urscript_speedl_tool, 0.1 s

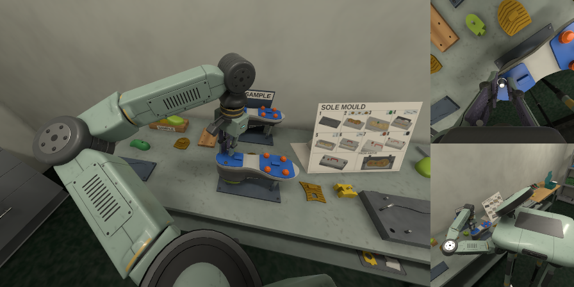R 44 360 334, 0 100 0, 70 0 -71, 17. Base. Head -12 45. Camera 1350, 0 71 71, 100 0 0

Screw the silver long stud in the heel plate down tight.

speedl(in_tool([0.000, 0.000, 0.000, 0.00, 0.00, -0.98]), a=5)
rq_move(255)
set_base([0.000, 0.000, 0.00])
set_head([0.00, 0.00])
